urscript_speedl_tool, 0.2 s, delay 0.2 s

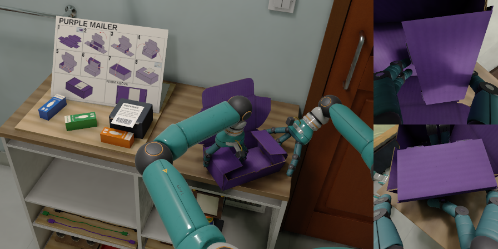R 322 965 1004, -68 69 -25, -33 1 94, 120, tips 0 -94 134, 12 96 134, -12 -9 133. L 152 956 964, -9 99 12, -95 -5 -32, 96, tips 0 57 146, 12 -57 147, -12 -56 147. Base. Camera 995, 2 64 76, 100 -4 0

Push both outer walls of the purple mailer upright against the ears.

speedl(in_tool([0.002, 0.000, 0.002, 0.00, 0.00, 0.00]), a=5) # right
rq_move(10) # right
set_thumb([0.000, 0.000, 0.000]) # right
set_index([0.000, 0.005, -0.002]) # right
set_middle([0.000, 0.007, 0.005]) # right
speedl(in_tool([0.000, 0.000, 0.000, 0.00, 0.00, 0.00]), a=5) # left
rq_move(61) # left
set_thumb([0.000, 0.000, 0.000]) # left
set_index([0.000, 0.000, 0.000]) # left
set_middle([0.000, 0.000, 0.000]) # left
set_base([0.000, 0.000, 0.00])
